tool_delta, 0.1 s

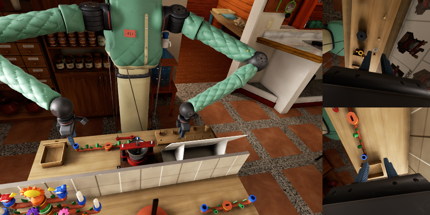R -382 764 609, 0 100 0, 20 0 -98, 43. L 209 900 805, 0 100 0, 20 0 -98, 27. Base. Camera 975, 6 65 76, 100 -9 0

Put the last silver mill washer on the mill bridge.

R500500500 L502499521500500500500 B500500500
